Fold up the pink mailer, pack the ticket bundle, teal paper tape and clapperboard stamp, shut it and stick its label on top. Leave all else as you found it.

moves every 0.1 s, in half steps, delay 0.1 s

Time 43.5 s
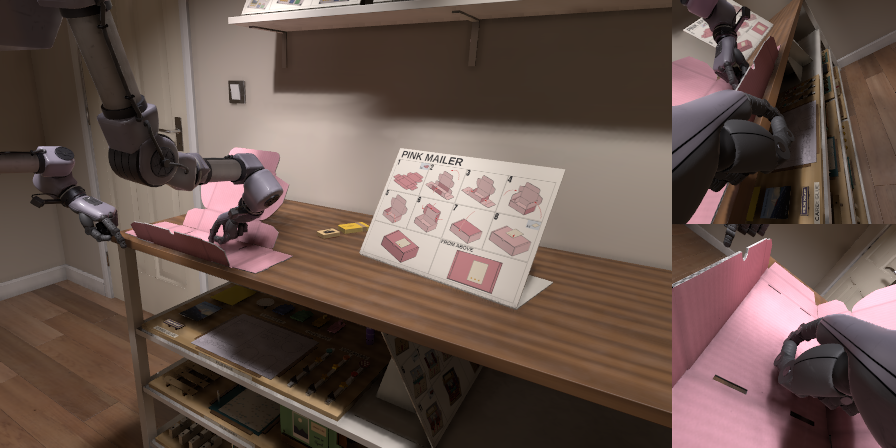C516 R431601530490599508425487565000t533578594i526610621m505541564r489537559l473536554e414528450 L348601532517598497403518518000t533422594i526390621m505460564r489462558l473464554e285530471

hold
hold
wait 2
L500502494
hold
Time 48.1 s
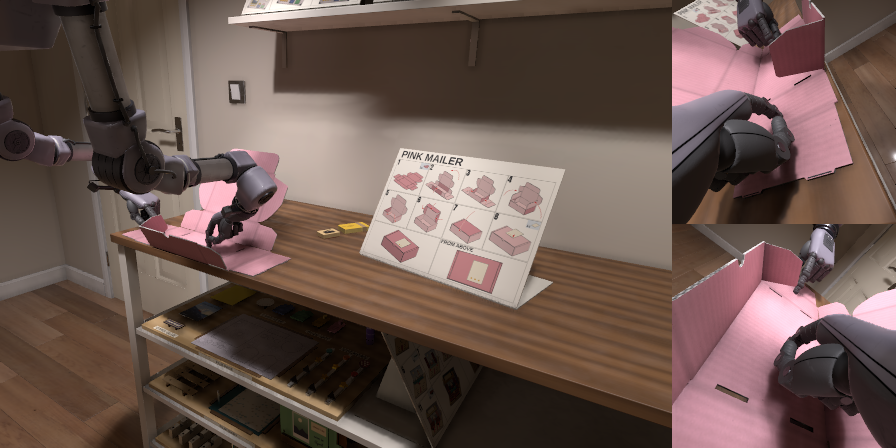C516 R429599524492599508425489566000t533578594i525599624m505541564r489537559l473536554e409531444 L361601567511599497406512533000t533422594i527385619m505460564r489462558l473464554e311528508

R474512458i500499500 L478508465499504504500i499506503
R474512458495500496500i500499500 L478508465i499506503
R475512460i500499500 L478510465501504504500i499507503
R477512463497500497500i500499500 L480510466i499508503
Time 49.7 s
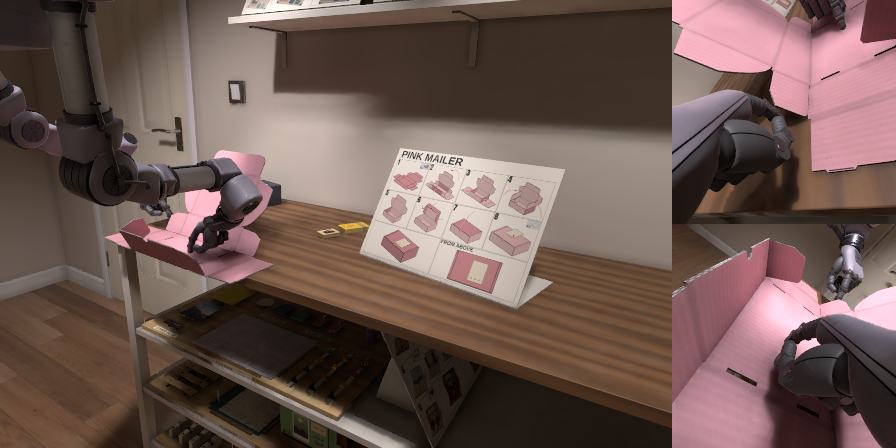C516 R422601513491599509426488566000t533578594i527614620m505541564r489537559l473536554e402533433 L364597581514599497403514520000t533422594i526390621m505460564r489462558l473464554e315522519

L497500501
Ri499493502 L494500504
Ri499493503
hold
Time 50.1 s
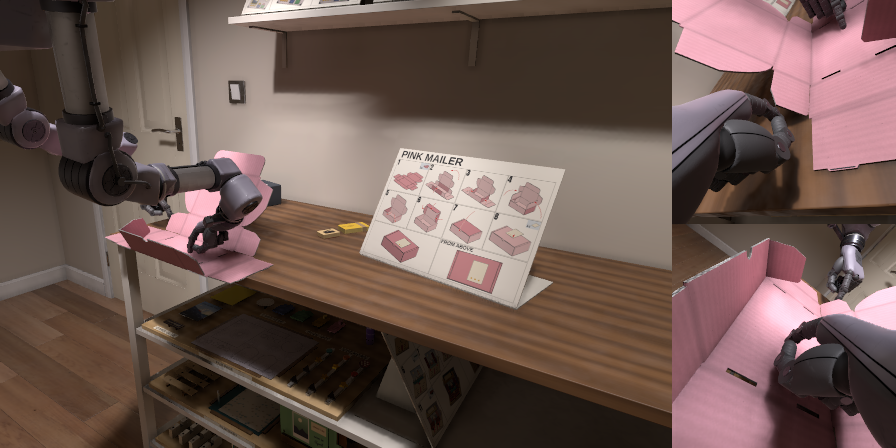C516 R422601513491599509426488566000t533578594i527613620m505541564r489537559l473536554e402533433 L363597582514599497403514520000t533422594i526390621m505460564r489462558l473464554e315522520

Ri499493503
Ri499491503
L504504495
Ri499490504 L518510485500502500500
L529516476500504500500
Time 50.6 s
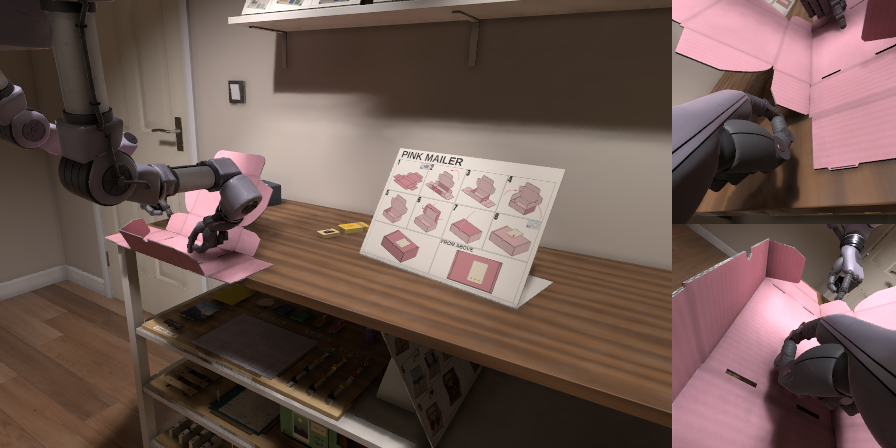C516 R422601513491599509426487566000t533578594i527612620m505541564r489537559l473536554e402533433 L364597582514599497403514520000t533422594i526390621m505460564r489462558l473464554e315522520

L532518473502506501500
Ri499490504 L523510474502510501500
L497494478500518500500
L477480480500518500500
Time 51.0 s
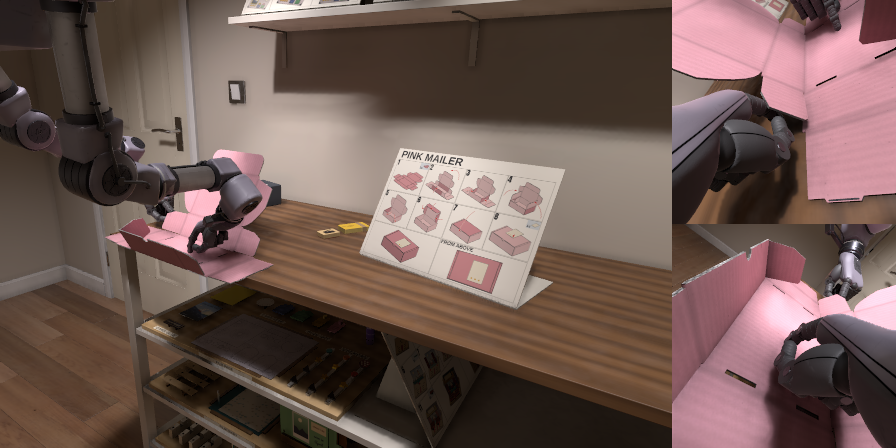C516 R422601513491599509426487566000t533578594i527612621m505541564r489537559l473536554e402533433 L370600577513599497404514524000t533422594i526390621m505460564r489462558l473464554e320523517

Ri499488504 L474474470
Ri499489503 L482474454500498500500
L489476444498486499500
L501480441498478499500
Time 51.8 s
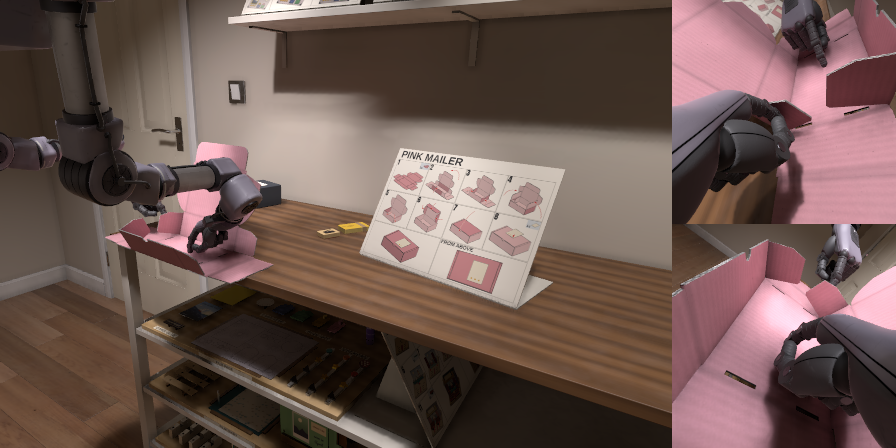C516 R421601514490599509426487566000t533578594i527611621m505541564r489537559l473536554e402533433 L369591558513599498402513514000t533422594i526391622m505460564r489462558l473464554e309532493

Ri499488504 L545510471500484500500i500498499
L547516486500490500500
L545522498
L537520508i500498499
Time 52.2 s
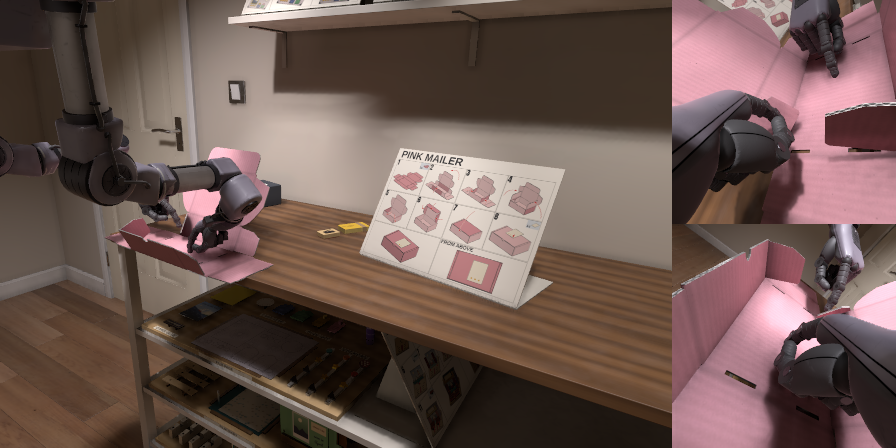C516 R421601513491599509426487566000t533578594i527611621m505541564r489537559l473536554e402533433 L378593552514599500401514502000t533422594i526390621m505460564r489462558l473464554e317533483

Ri499487504 L519510506
hold
Li500499500
Ri499487505 L484496499
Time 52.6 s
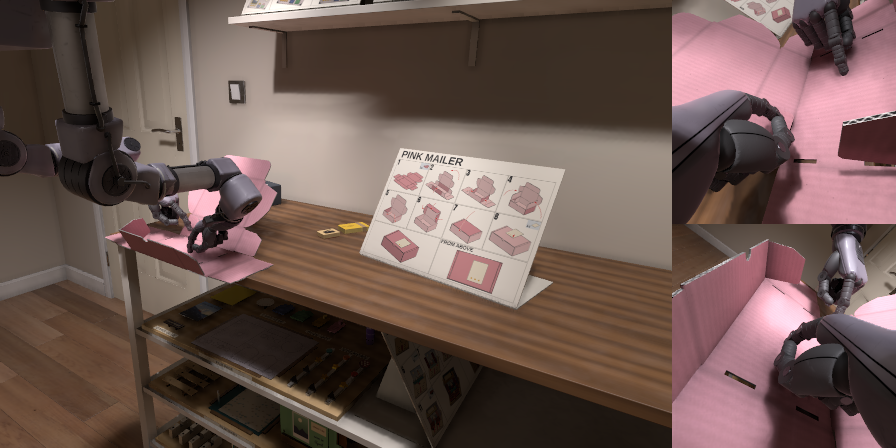C516 R421601514491599509426487566000t533578594i527611621m505541564r489537559l473536554e402533433 L383595553514599500401514501000t533422594i527389621m505460564r489462558l473464554e322533485

L450480498500504500500
Ri499486505 L437474494500518500500i500501501
L466490480501542504500
L508514471500556506500i500501500
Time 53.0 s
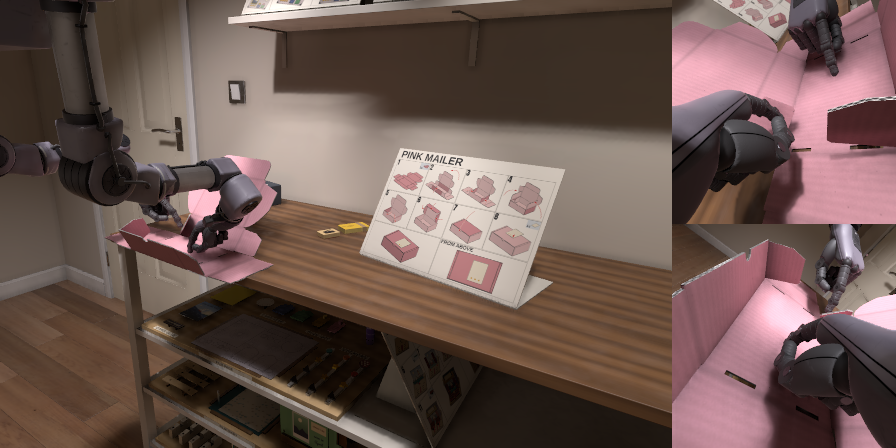C516 R421601514490599509426487566000t533578594i526610622m505541564r489537559l473536554e402533433 L375592553513599500401513507000t533422594i527388621m505460564r489462558l473464554e315533485

Ri499487503 L535538465500552506500
R498506493492502493500 L535550465500538506500i500499499
R498474499492508493500i499487503 L520548477501520504500i500500499
R500440494496512494500i499489503 L504536493i500501500
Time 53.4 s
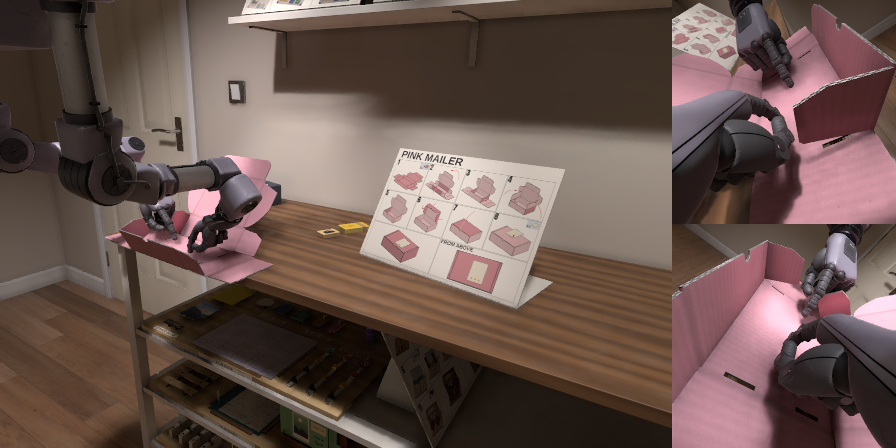C516 R421600514491599508427488567000t533578594i526606623m505541564r489537559l473536554e400533433 L380600545508600496410509542000t533422594i527389621m505460564r489462558l473464554e326531491

R505422466499514497500i500501500 L498522499i500502501
R511426430502512501500i501510498 Li499506503
R515438404503512503500i501510497 L503516492i499508504
R512452392503510503500i501507497 Li499508504
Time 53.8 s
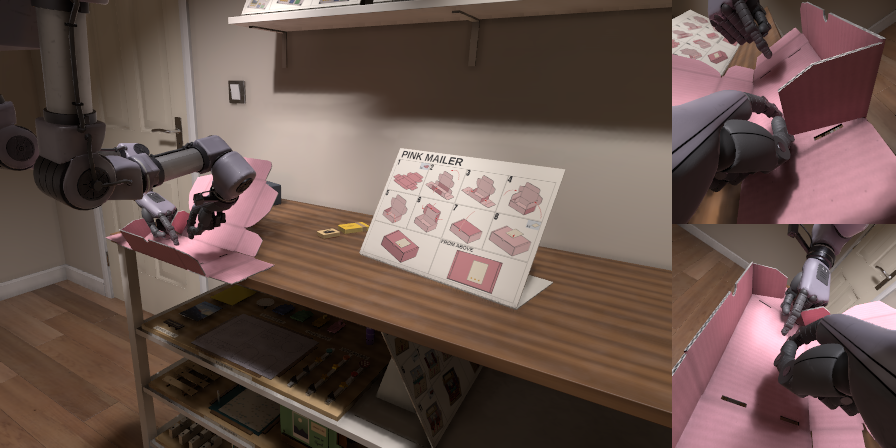C516 R422586507492599509433488573000t533578594i526602624m505541564r489537559l473536554e396533425 L380601546510599495411511544000t533422594i527384618m505460564r489462558l473464554e325531493

R507474384503510503500 Li499509504
R501492382503510505500i500502499 Li499507503
R499500377503510505500 Li499508504
R499514388503510503500
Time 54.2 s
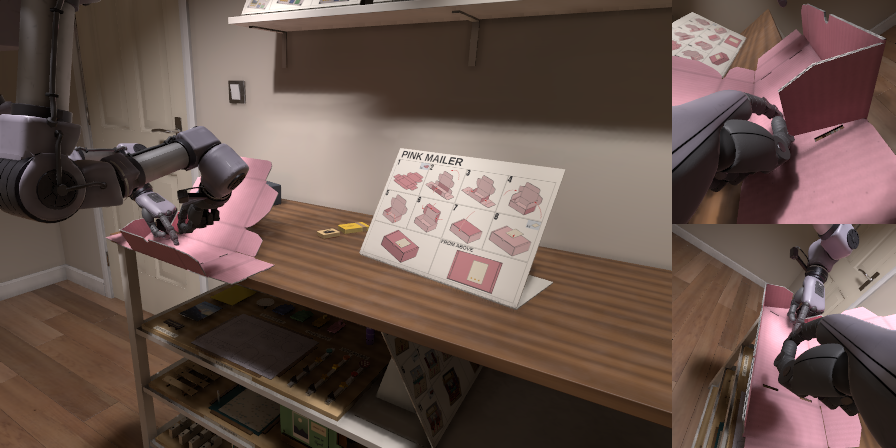C516 R423580484491599512439485578000t533578594i526609621m505541564r489537559l473536554e398530396 L381601546511599495411512544000t533422594i527385619m505460564r489462558l473464554e325531493

R502542412501508503500 Li499510504
R505570441501506503500 L500516494i499511504
R509594478 Li499512504
R508590501500500500500 Li499511504
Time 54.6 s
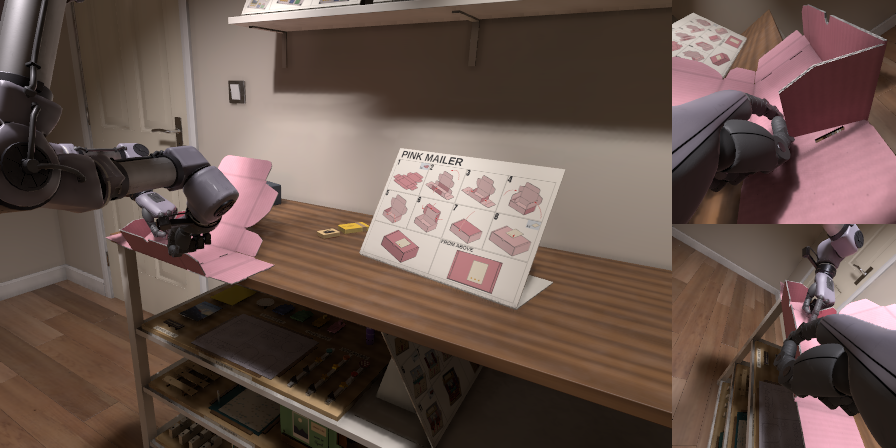C516 R424588466490598514444483581000t533578594i526610621m505541564r489537559l473536554e405521375 L381601546511599494411513544000t533422594i527387620m505460564r489462558l473464554e325531493

R504550506 Li499511504
Li499512504
R501500496 Li499513505
Li499514505
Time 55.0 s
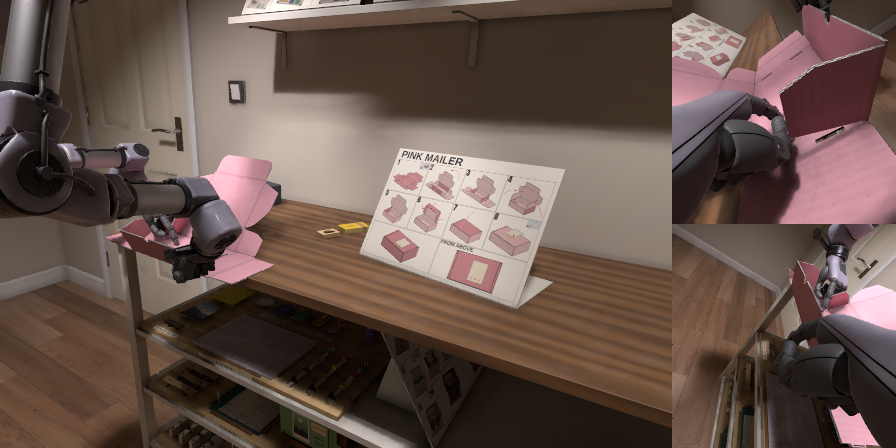C516 R425600466490598514444482581000t533578594i526610621m505541564r489537559l473536554e405524380 L381601546511599494411513544000t533422594i527387620m505460564r489462558l473464554e325531493

hold
R509498503
R535498516
R552494528501498498500
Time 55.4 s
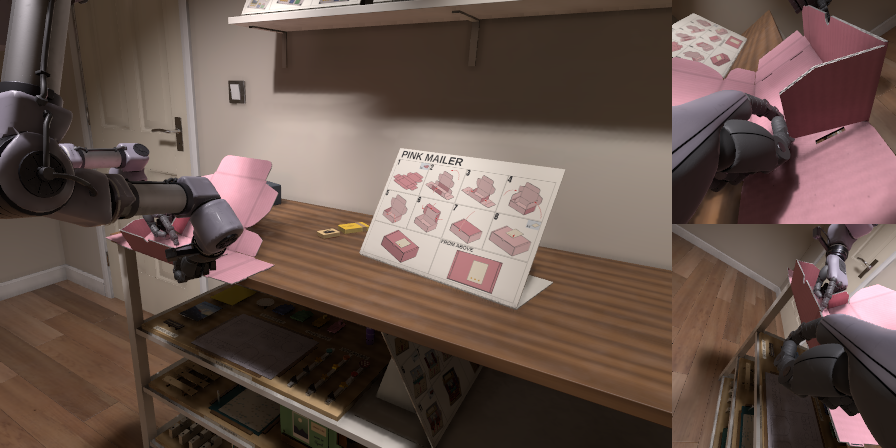C516 R426600467490598514444482581000t533578594i526610621m505541564r489537559l473536554e405524381 L381601546511599494411513544000t533422594i527387621m505460564r489462558l473464554e325531493

R552486534501496498500
R539480536498490499500 Li499514504
R530480544498486499500
R522480554500482500500 Li498515504
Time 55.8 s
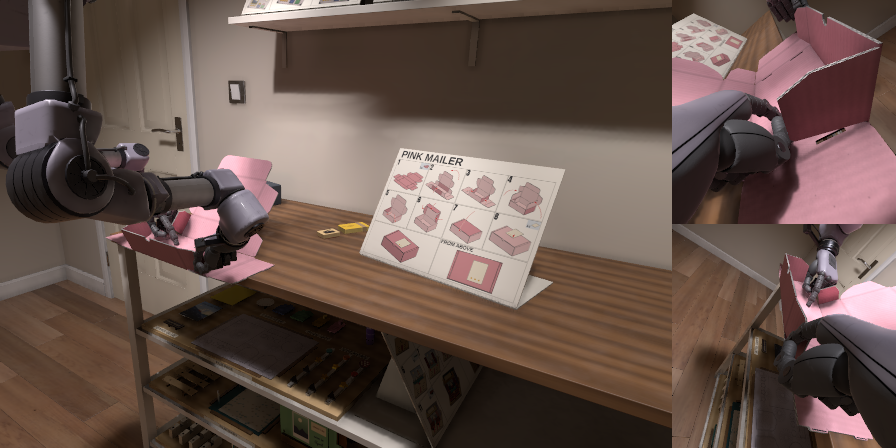C516 R436597475490599513440483578000t533578595i526610621m505541564r489537559l473536554e414527387 L381601546512599494411513544000t533422594i527388621m505460564r489462558l473464554e325531493

R511480556500482500500 Li498516504
R499484554500482500500i500501500 Li498516505
R485488552500482500500
R475492549499482502500 Li498516505
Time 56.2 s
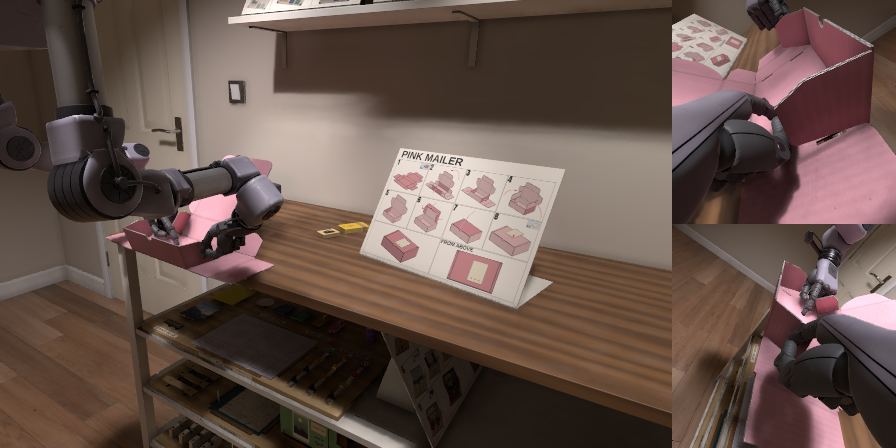C516 R436593488488599512429483568000t533578594i526609622m505541564r489537559l473536554e417532404 L381601546512599494411513544000t533422594i527388621m505460564r489462558l473464554e325531493

R467498542499482502500i500502499 Li498517505
R460502531500486500500i500503499
R454508517500492500500
R453512503 Li498518505
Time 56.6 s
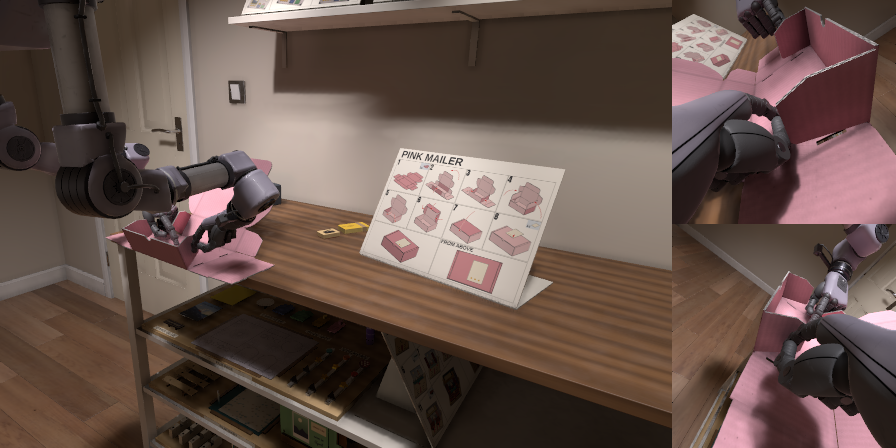C516 R429593495487598511422483560000t533578594i526609622m505541564r489537559l473536554e412533414 L381601546512599494411513544000t533422594i527388621m505460564r489462558l473464554e325531493

R453516491i500502499
R460514487i500502499
R478510491
Ri500501500 Li498519505
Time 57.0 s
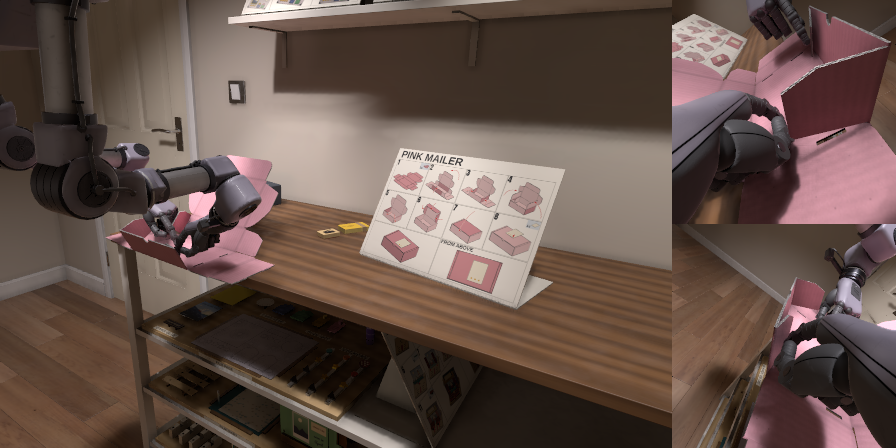C516 R420596494486598511422482560000t533578594i527611621m505541564r489537559l473536554e403534414 L381601545512599494411513544000t533422594i527389621m505460564r489462558l473464554e325531493

hold
R511498497
R535490501
R560484503499500497500 Li498519505
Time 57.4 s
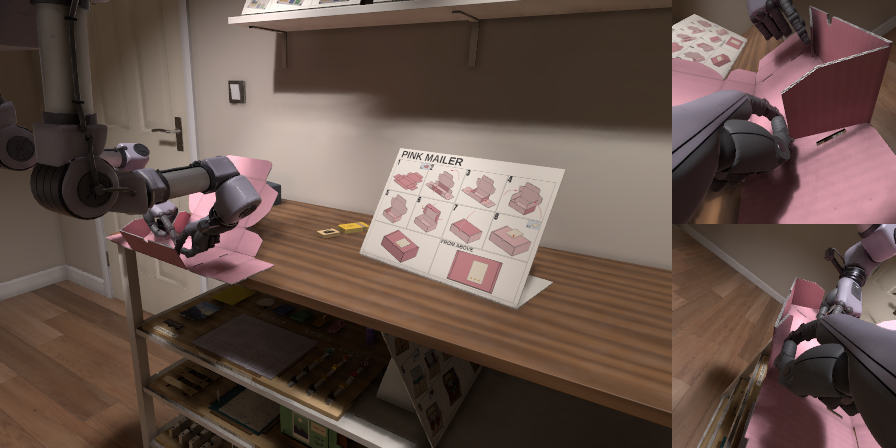C516 R422596494486598511422483560000t533578594i527612621m505541564r489537559l473536554e403534414 L381601545512599494411513544000t533422594i527389621m505460564r489462558l473464554e325531493

R574486499499504497500
R578494492497508497500i500498500 Li498520505
R582500487497510497500
R584502488497514497500i500499500
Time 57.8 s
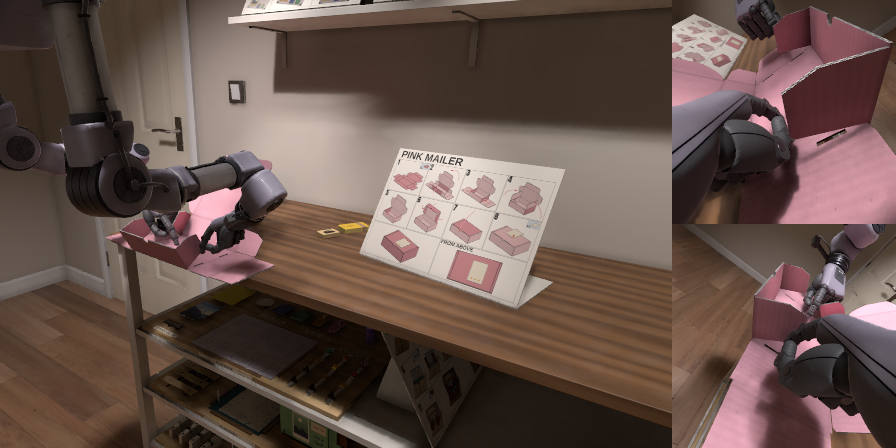C516 R438594494489599509424485563000t533578594i527611621m505541564r489537559l473536554e416533413 L381601545512599494411513544000t533422594i527389621m505460564r489462558l473464554e325531493

R588504502499522497500
R585506516500528500500
R585506524500530500500 Li498520505
R580506533501530498500
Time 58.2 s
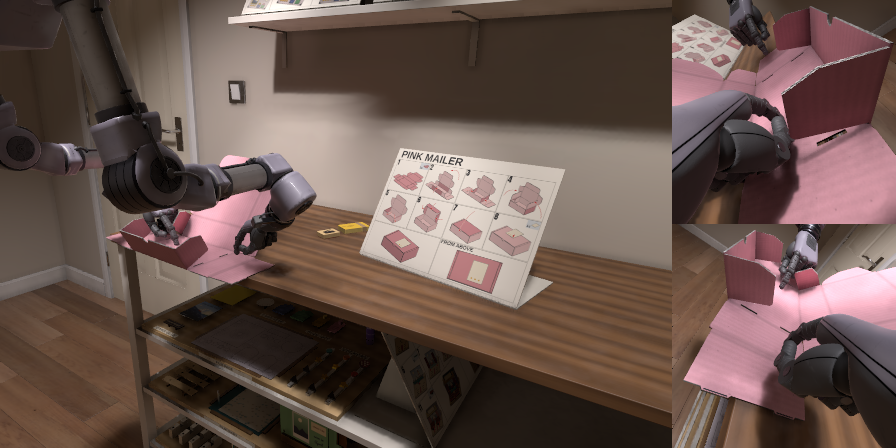C516 R457595495491599510436486576000t533578594i526610621m505541564r489537559l473536554e430531412 L381601545512599494411513544000t533422594i527390621m505460564r489462558l473464554e325531493

R561510552501526498500
R542510556501520498500
R518504535
Li498520506
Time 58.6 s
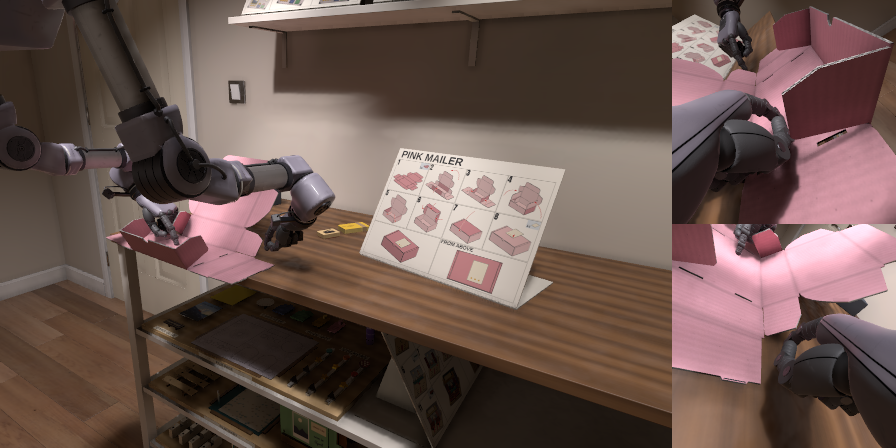C516 R469596505493599512450486585000t533578594i526610621m505541564r489537559l473536554e436529422 L382601545512599494411513544000t533422594i526390621m505460564r489462558l473464554e325531493

hold
hold
Li498518505
R494504504
R480514516500498500500
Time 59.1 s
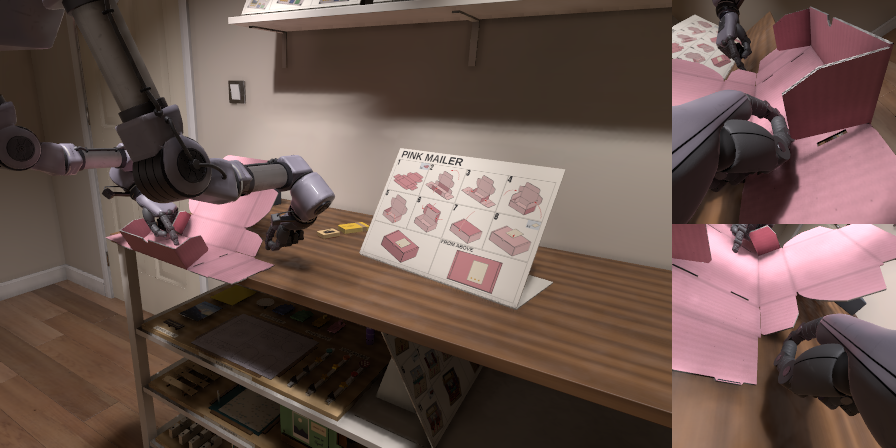C516 R469596506493599512450487585000t533578594i526610621m505541564r489537559l473536554e436529423 L381601545512599494411513544000t533422594i526390622m505460564r489462558l473464554e325531493

R466522527500496500500
R461524529500496500500
R463514522501492503500 Li498518504
R475496500500482500500 Li498518504
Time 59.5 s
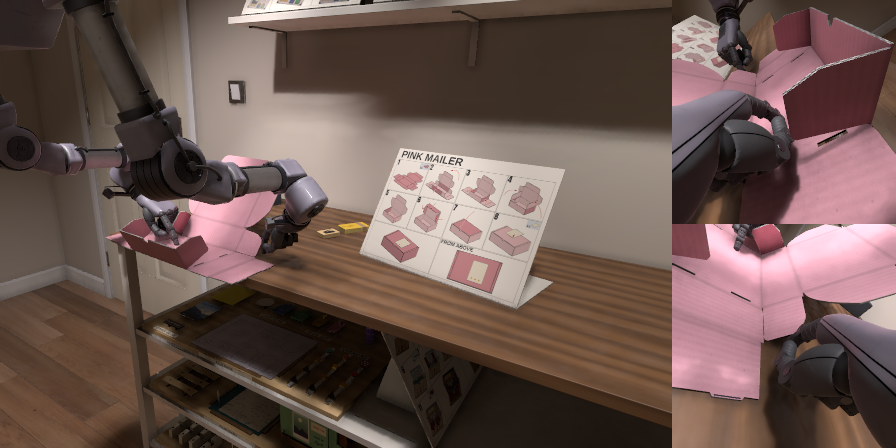C516 R464600510493599512448486584000t533578594i526607622m505541564r489537559l473536554e432530428 L382601545512599494411514544000t533422594i526391622m505460564r489462558l473464554e325531493

R489474477499480497500i500502499 Li498517504
R481468468 Li498519504
R465470472499502502500 Li498519504
R453472476499514502500i500501500
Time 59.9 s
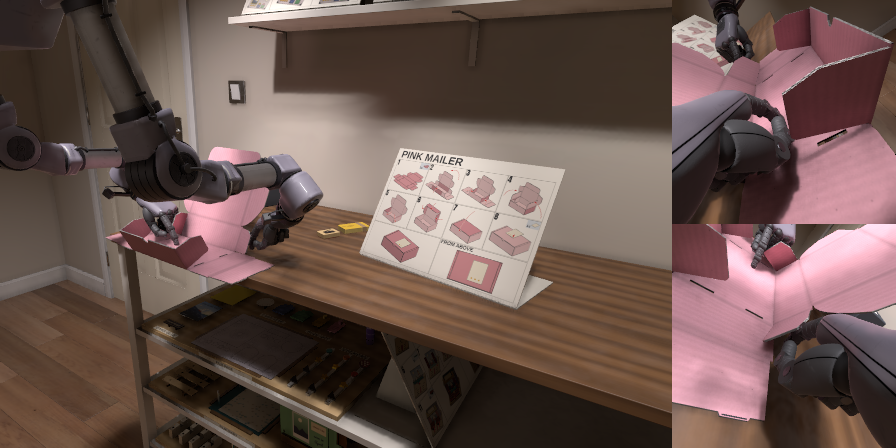C516 R459596508492599511439487578000t533578595i527611621m505541564r489537559l473536554e430531426 L382601545512599494411514544000t533422594i526390621m505460564r489462558l473464554e325531493

R446476484500522500500
R439482494502524501500
R441490506502524501500
R442496517500524500500i500501500
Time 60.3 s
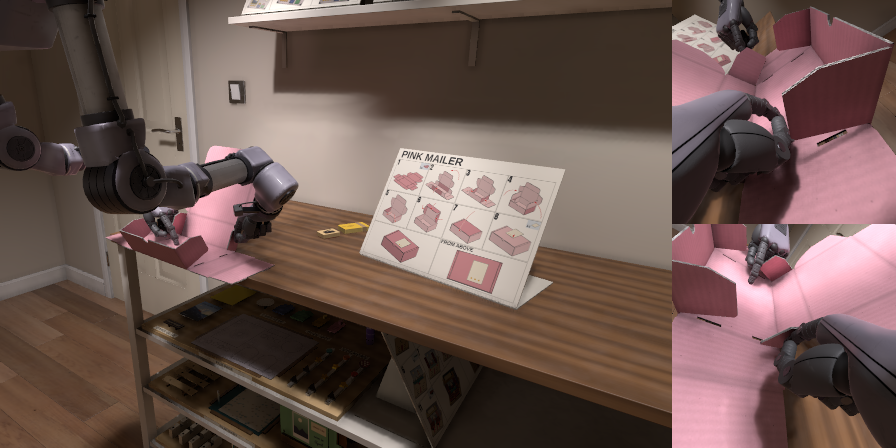C516 R448591505494599512451486586000t533578594i526610621m505541564r489537559l473536554e418533416 L382601545512599494411514544000t533422594i526390621m505460564r489462558l473464554e325531493

R448504525500522500500
R458510532500516500500
R470518539500510500500
R483524545i500502499
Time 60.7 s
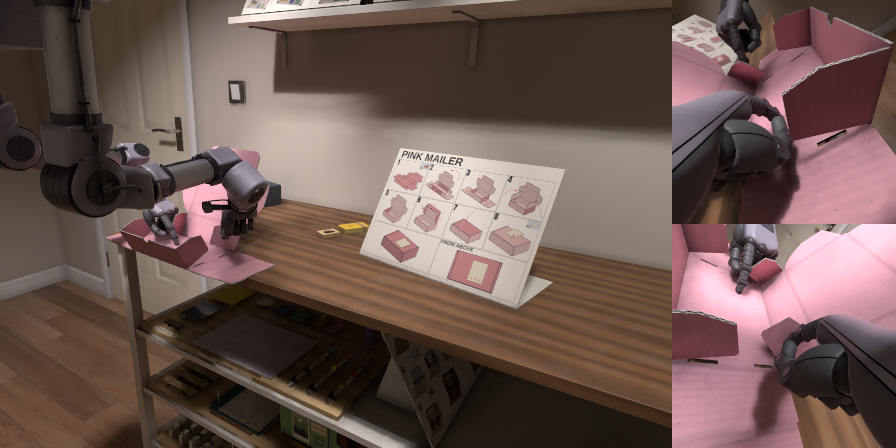C516 R437591510495599513465486593000t533578595i526610622m505541564r489537559l473536554e402534419 L382601545512599494411513544000t533422594i526390621m505460564r489462558l473464554e325531493

R494524538
R500512519i500502499 Li498519505
Ri500501499
R499502497
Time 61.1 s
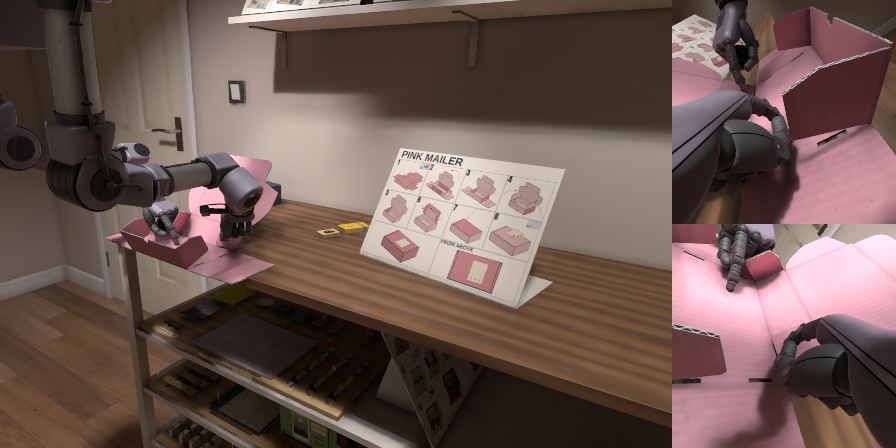C516 R435595517495599514467486593000t533578594i527611621m505541564r489537559l473536554e401533427 L382601545512599494411513544000t533422594i526390621m505460564r489462558l473464554e325531493

R505494485
R515478454500496500500i500499500
R529472425500486500500i500499501
R540496416498470499500i500499501
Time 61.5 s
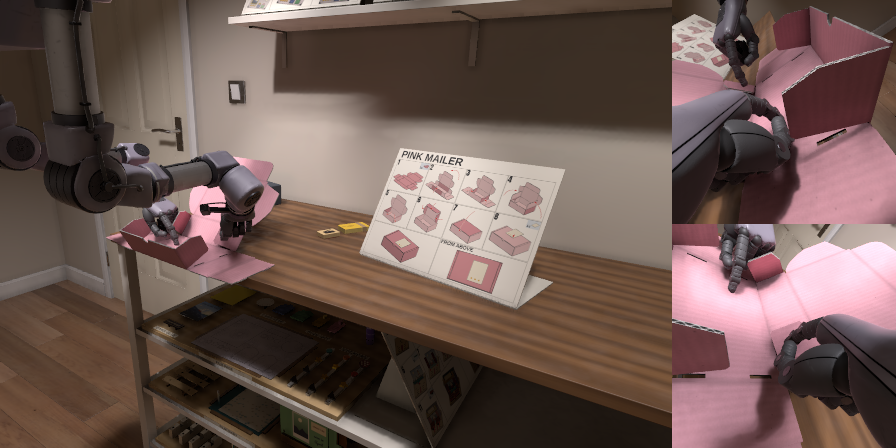C516 R437593513496599514466486593000t533578594i527611620m505541564r489537559l473536554e402534423 L381601545512599494411513544000t533422594i527389621m505460564r489462558l473464554e325531493

R550516420498458499500
R556522421496458499500
R548518432494468498500
R526510460496482499500 Li498519505
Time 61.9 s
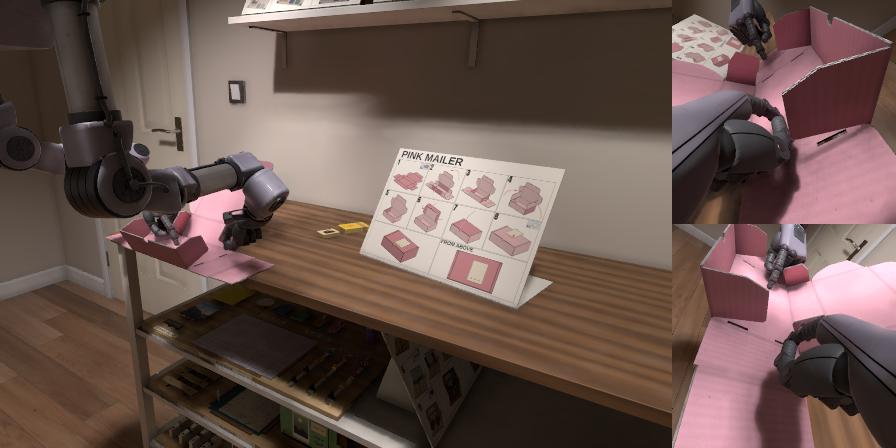C516 R446594496494599511443488581000t533578594i526611621m505541564r489537559l473536554e419533410 L382601545512599494411513544000t533422594i526390621m505460564r489462558l473464554e325531493

R506504489
hold
hold
hold
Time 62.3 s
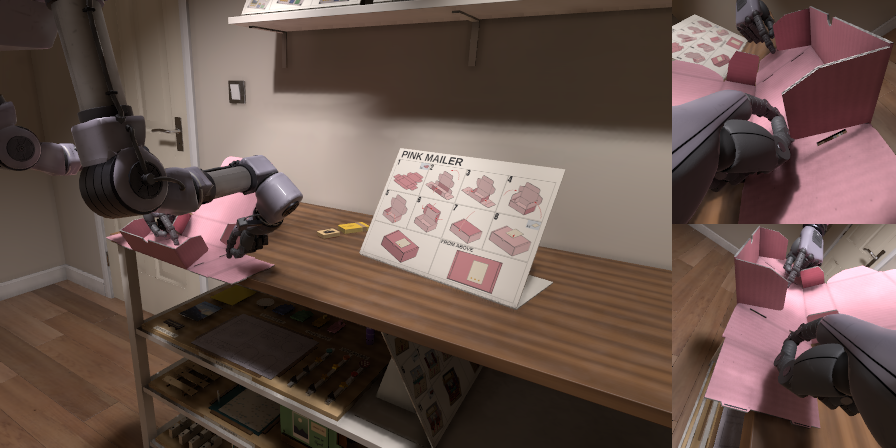C516 R450596491494599509437489577000t533578594i526610621m505541564r489537559l473536554e424531408 L381601545512599494411513544000t533422594i526390621m505460564r489462558l473464554e325531493

hold
R499500497
hold
R499502497
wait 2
R478492459499502502500 L492486497
R453486419501502504500 L489452496504498508500
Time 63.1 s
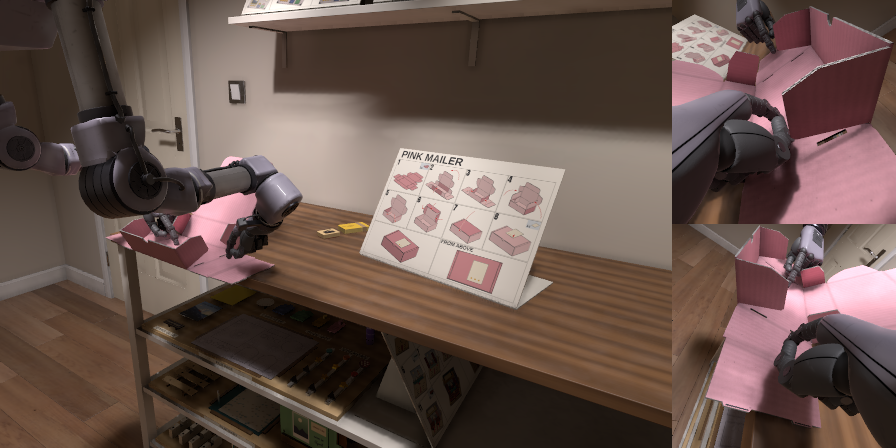C516 R450596491494599509437489577000t533578595i526610621m505541564r489537559l473536554e424531408 L381601545512599494411513544000t533422594i526390621m505460564r489462558l473464554e325531493

R434488400503502505500 L480424489500498500500i499515503
R429490415505504504500 L472416489494498492500i501489497
R417496432505506504500 L468424487479498487500i502482496
R405504450505506504500 L471442480461500483500i502482495
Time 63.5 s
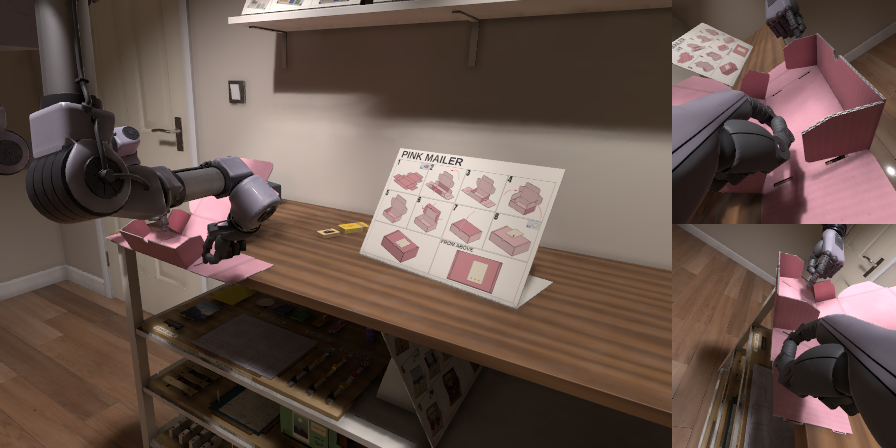C516 R438593474492599511439486578000t533578594i526610621m505541564r489537559l473536554e417527387 L378587544513599493411515543000t533422594i525408626m505460564r489462558l473464554e320533488

R404508498 L480468483451502484500
R416508537501500503500 L492492487446502486500
R449504540501500503500 L499504489441502489500
L503508486444502490500
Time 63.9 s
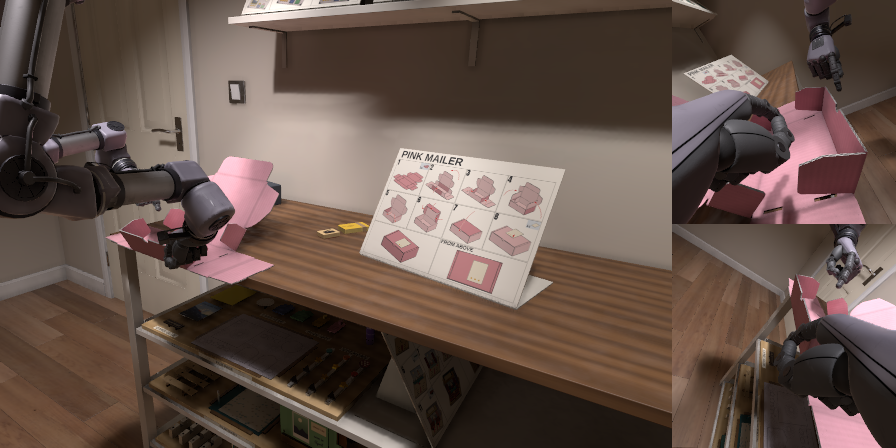C516 R418594471490599514441483579000t533578594i526610621m505541564r489537559l473536554e396525385 L374579539524589462414537535000t533422594i526390621m505460564r489462558l473464554e311531497

L504506487465500492500
R501500498
hold
hold
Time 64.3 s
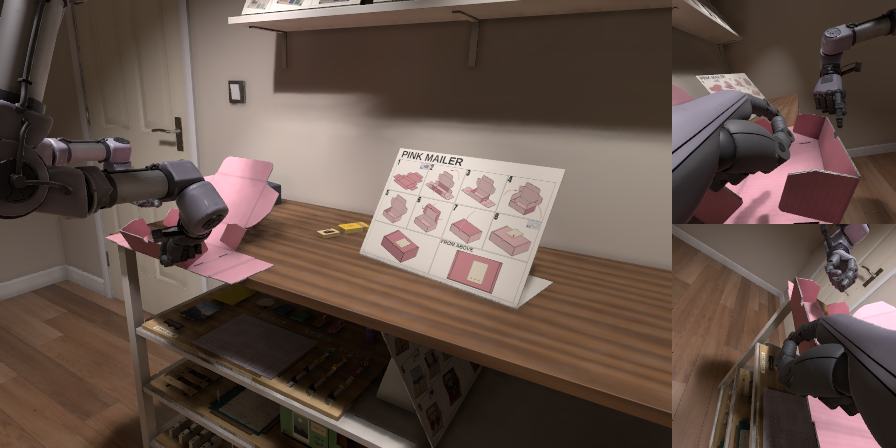C516 R416594473489598514442483579000t533578594i526610621m505541564r489537559l473536554e393526387 L374580536527575440416550524000t533422594i526390621m505460564r489462558l473464554e312529505

hold
hold
hold
R501502503 L502502501
hold
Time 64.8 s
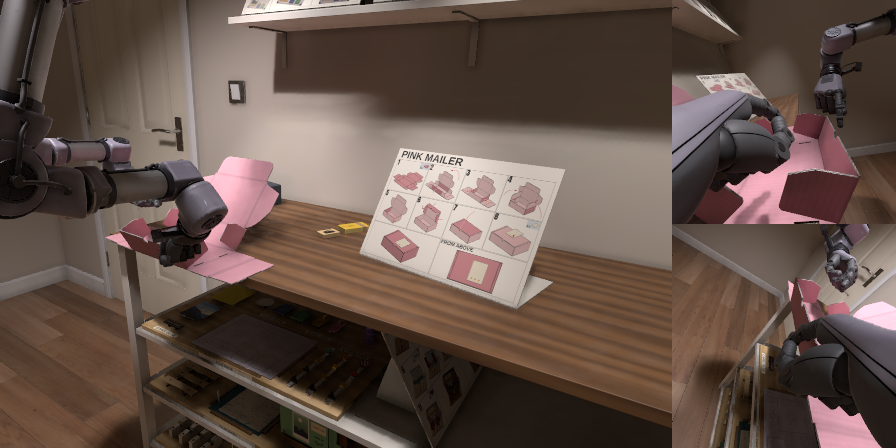C516 R416594473489598514442483579000t533578594i526610621m505541564r489537559l473536554e393526387 L375580536527575440416550524000t533422594i526390621m505460564r489462558l473464554e312529505

R502500501
hold
hold
Lt501500500i500498499m500500501
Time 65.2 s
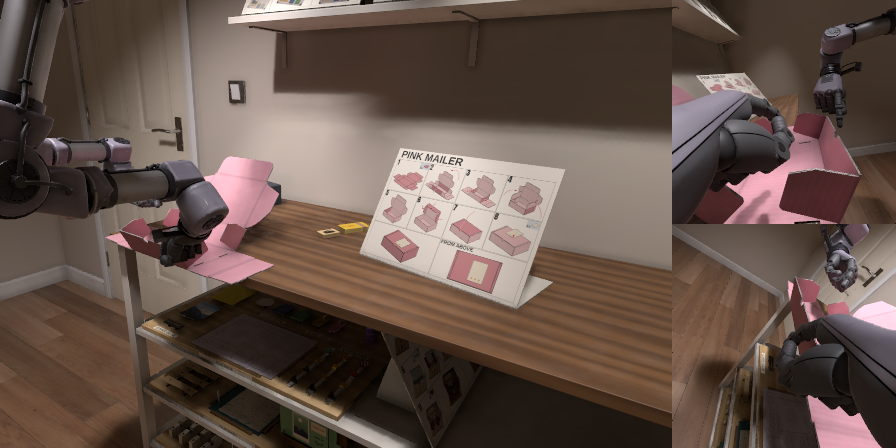C516 R416594473489598514442483579000t533578594i526610621m505541564r489537559l473536554e393526387 L375580536528575440416550524000t533422594i526390621m505460564r489462558l473464554e313529505

Lt510496499i501490495m500503515r500502507l500501501
Lt518488494i502480489m500480551r500495537l501502514
Lt520481487i503477485m500425558r497453561l497481544
Lt513479481i503479482m500392525r492404540l487435544
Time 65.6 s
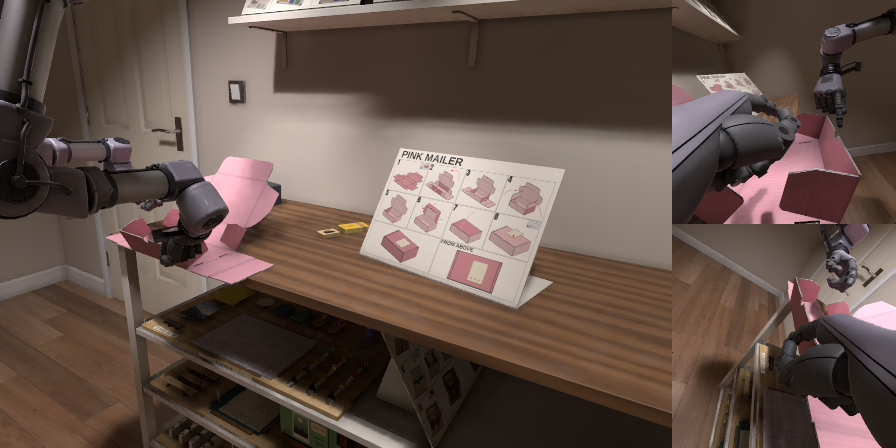C516 R416594473489598514442483579000t533578594i526610621m505541564r489537559l473536554e393526387 L375580536527575440416550524000t552411589i529371611m505440617r489457598l474466573e313529505

Lt505486486m500413492r491404505l483418518
Lt501494493i501492492l487438491
Lt497497498m500489491r498482487
Lt498498499m500491492r499492492l498492493
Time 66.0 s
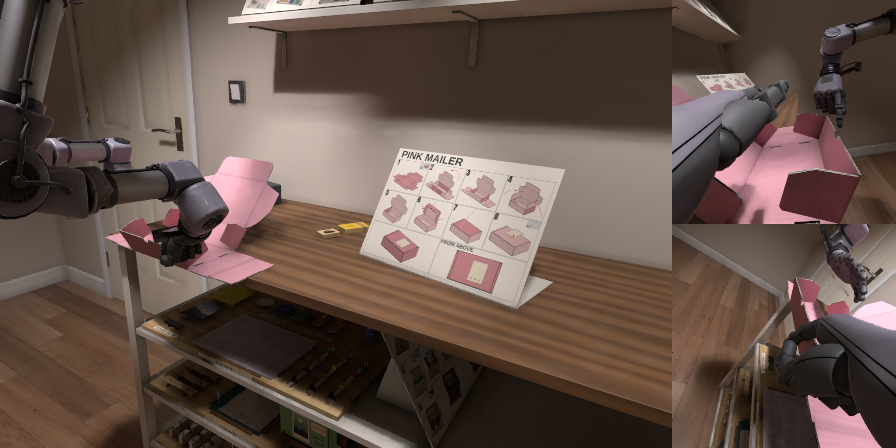C516 R416594473489598514442483579000t533578595i526610621m505541564r489537559l473536554e393526387 L375580536528575440416550524027t558398576i530357597m505354609r481363605l458386593e313529505

Lr499494493l499494494 B499504496
Ll499495495 B494513486
Lt501500500 B490521478
B491520479
